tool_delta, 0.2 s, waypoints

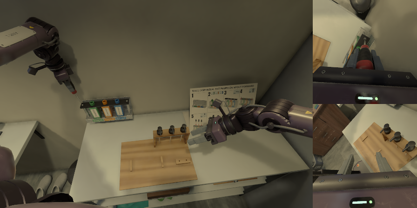R 144 502 286, -74 67 5, 40 38 83, 56. L -430 467 548, -1 100 8, -54 -8 84, 29. Base. Head 16 47. Camera 810, 0 73 68, 100 0 0

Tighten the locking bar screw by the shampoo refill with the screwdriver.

R500500500500500500500 L499501501500500545471 B500500500
